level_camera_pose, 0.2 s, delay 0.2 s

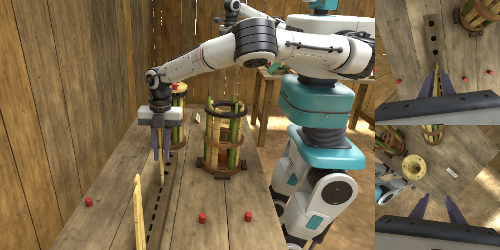R 209 259 1374, 0 100 0, -44 0 90, 54. L -76 450 748, 0 100 1, 100 0 -7, 22. Base. Camera 608, 1 41 91, 100 -2 0
R552565593500600500456500590054 L481613437500600501600500493022 B500500500

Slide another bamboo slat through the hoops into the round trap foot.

L481602438
